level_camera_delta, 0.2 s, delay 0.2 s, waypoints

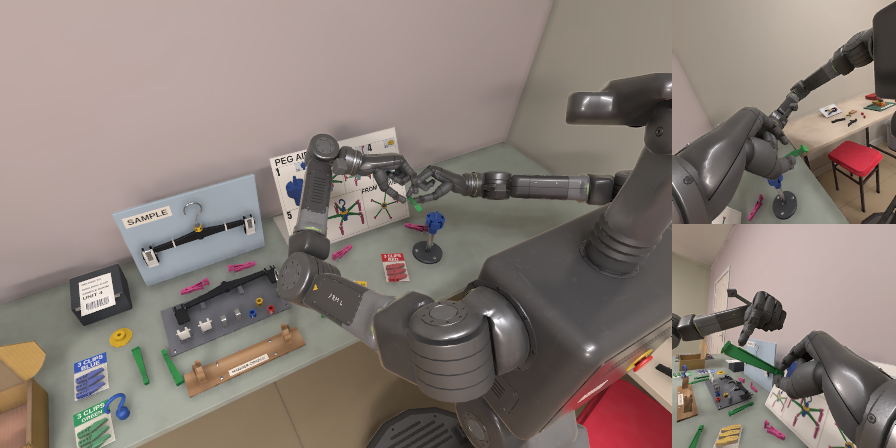R 205 649 800, -82 49 -31, -58 -71 41, 0, tips 16 37 124, 16 56 125, 6 45 63, -10 43 56, -22 42 51. L 177 590 739, 61 74 -27, -79 53 -31, 9, tips 15 -29 124, 15 -64 125, 6 -44 74, -10 -40 66, -22 -39 60. Base. Camera 1709, 1 68 73, 100 -1 0

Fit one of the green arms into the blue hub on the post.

R499499499500500500500t501515495i503485494m500500500r500500500l500500500 L508512497493507495501t500500500i500499500m500500500r500500500l500500500 B500500500
